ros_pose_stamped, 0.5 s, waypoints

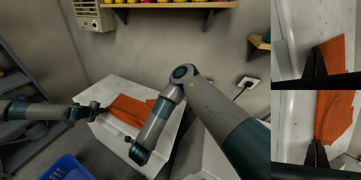R 443 -47 22, 66 -25 -70, 66 -24 71, 4. L 576 311 21, 66 -25 -71, 67 -23 71, 3. Base. Head 9 40. Camera 139 16 631, 75 11 -65, 15 -99 0
right_pose: {position: {x: 0.4432, y: -0.0467, z: 0.0216}, orientation: {x: 0.758, y: 0.527, z: 0.217, w: 0.317}}
right_gripper: {position: 0.0036}
left_pose: {position: {x: 0.5764, y: 0.3115, z: 0.0207}, orientation: {x: 0.755, y: 0.532, z: 0.216, w: 0.317}}
left_gripper: {position: 0.0034}
base: {forward: 0.0000, left: 0.0000, turn_left: 0.000}
head: {pan: 0.150, tilt: 0.699}

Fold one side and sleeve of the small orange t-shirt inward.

right_pose: {position: {x: 0.4340, y: -0.0434, z: 0.0218}, orientation: {x: 0.758, y: 0.527, z: 0.217, w: 0.317}}
right_gripper: {position: 0.0186}
left_pose: {position: {x: 0.5671, y: 0.3153, z: 0.0212}, orientation: {x: 0.755, y: 0.532, z: 0.215, w: 0.317}}
left_gripper: {position: 0.0144}
head: {pan: 0.152, tilt: 0.698}
